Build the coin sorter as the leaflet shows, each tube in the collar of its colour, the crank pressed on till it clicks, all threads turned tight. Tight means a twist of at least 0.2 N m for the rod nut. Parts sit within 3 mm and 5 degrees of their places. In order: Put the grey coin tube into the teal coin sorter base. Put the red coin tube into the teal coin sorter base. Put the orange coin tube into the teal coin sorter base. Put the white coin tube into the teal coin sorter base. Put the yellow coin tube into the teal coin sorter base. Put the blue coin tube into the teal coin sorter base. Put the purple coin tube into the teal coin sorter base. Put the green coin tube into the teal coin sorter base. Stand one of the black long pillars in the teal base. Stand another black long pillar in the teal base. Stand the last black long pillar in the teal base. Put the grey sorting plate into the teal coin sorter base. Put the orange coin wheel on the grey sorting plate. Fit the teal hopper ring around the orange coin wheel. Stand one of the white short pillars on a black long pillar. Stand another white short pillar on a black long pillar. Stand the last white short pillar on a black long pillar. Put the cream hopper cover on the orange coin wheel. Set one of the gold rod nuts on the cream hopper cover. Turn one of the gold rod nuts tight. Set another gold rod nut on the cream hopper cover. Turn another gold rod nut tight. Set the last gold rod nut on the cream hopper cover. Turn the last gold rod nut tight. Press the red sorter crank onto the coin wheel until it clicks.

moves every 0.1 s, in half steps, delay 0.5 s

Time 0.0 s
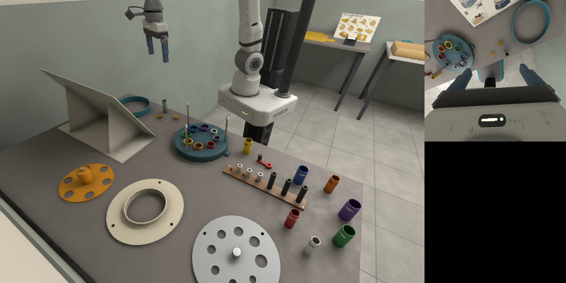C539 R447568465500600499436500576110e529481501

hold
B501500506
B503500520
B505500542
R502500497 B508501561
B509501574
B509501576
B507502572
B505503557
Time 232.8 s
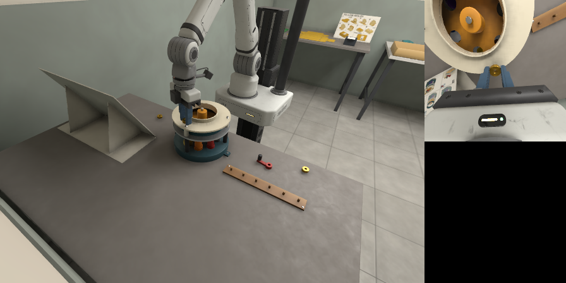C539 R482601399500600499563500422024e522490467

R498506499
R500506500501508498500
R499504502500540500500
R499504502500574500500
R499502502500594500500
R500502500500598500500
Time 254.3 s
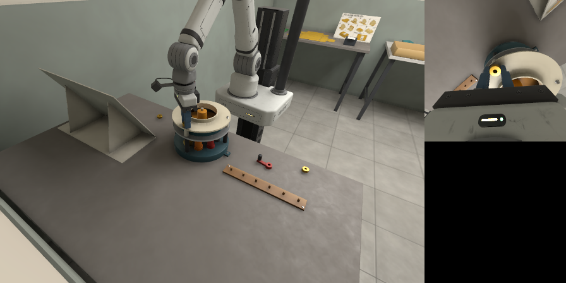C539 R482605400500600499472501596024e521491465

R497500501500616500500
R499500502500614500500
R499500502500614500500
R499500502500608500500
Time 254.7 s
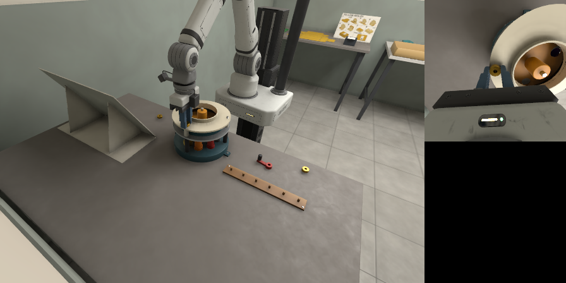C539 R482605399500600499552501585024e521491465

R499500502500570500500
R500500500500528500500
hold
hold
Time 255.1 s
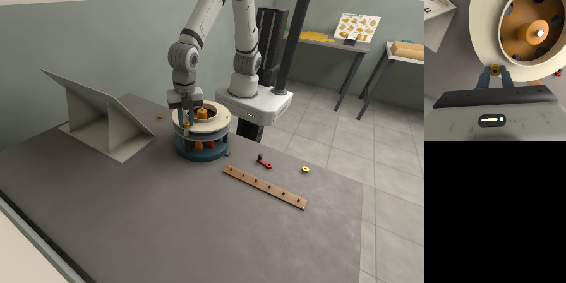C539 R482605399500600499598500519024e521491465

R500500500500452500510
R500500500500406500500
R500500500500386500500
R500500500500386500500
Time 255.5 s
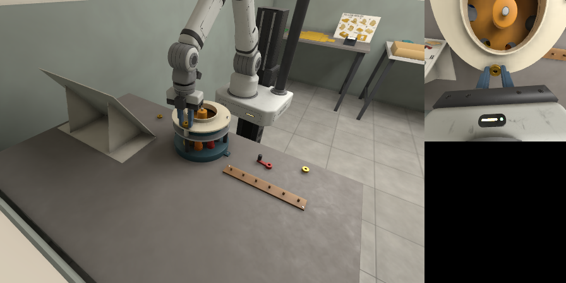C539 R482605399500600499595500467024e521491465

R500498500500384500500
R500498500500384500500
R500500500500384500500
R502500501500384500500
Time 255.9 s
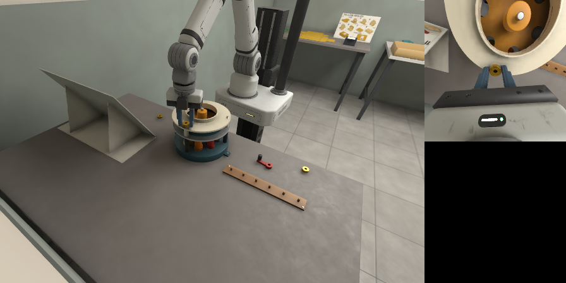C539 R482605399500600499600500499034e521491465

R502500501502384501500
R500498500502386501500
R500500500500386500500
R499500502500384500500
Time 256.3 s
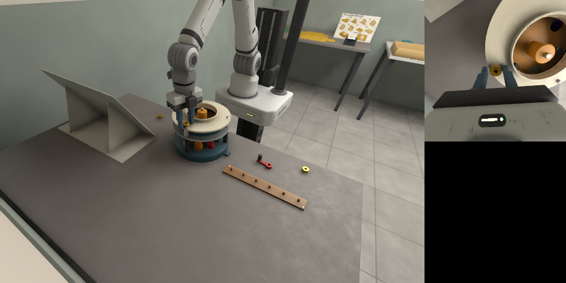C539 R482605399500600499568501573034e521491465

R499500502500384500500
R500500500500384500500
R500500500500384500500
R500500500500386500500
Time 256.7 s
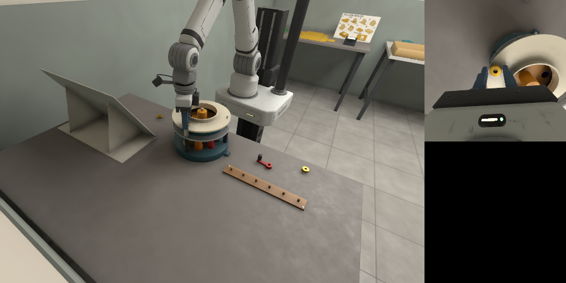C539 R482605399499600499491500600034e521491465

R500498500502386501500
R500500500502384501500
R500500500500384500500
R500500500500384500500
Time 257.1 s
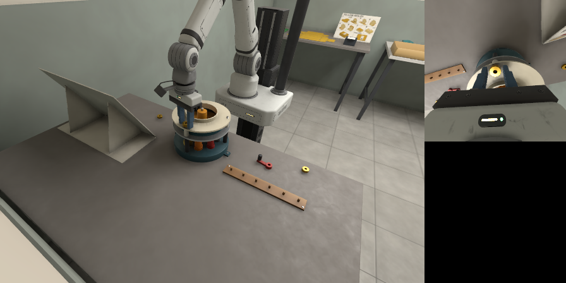C539 R482605399500600499420500560034e521491465

R500498500500384500500
R500498500500384500500
R500500500500386500500
R500500500500386500500
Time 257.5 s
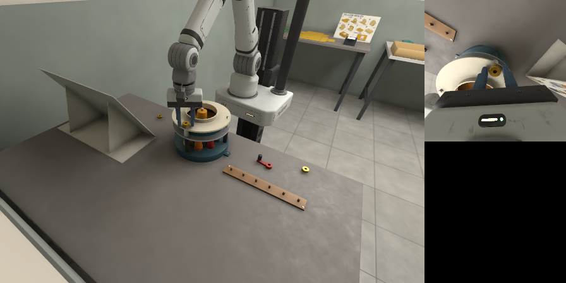C539 R482605399500600499400499491034e521491465

R502500501500384500500
R502500501500384500500
R500500500500384500500
R500500500500400500466
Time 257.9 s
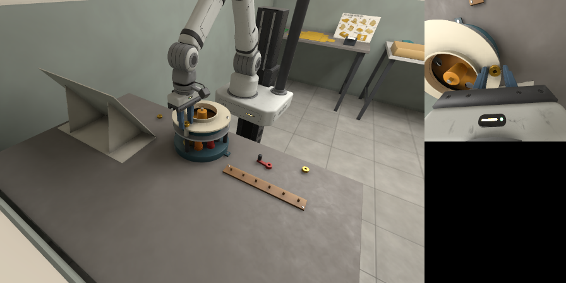C539 R482605399500600499449499414034e521491465

R500500500500478500500
R499498502500562500500
R500498500500606500500
R500498500500616500500
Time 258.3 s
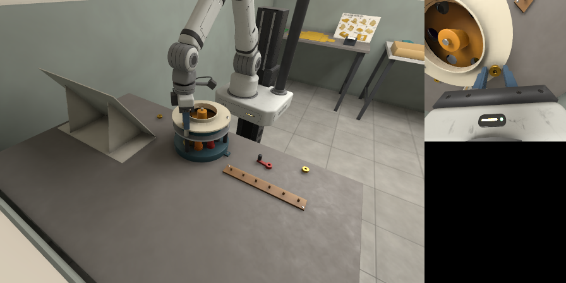C539 R482605400500600499529499404034e521491465

R500498500500616500500
R500498500500614500500
R500498500500614500500
R500498500500616500500
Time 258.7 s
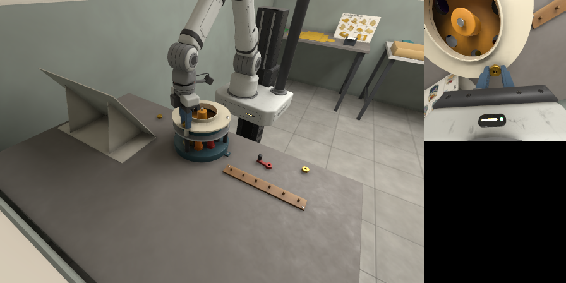C539 R482605400500600499548500412025e521491465

R500498500500616500500
R500498500500614500500
R500498500500614500500
R500498500500616500500
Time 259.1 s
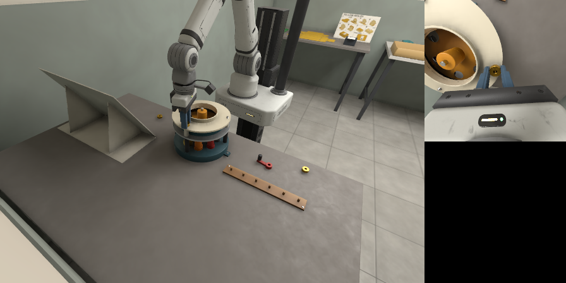C539 R482605400500600499467499406024e521491465

R500498500500616500500
R500498500500614500500
R500498500500614500500
R498498499500616500500
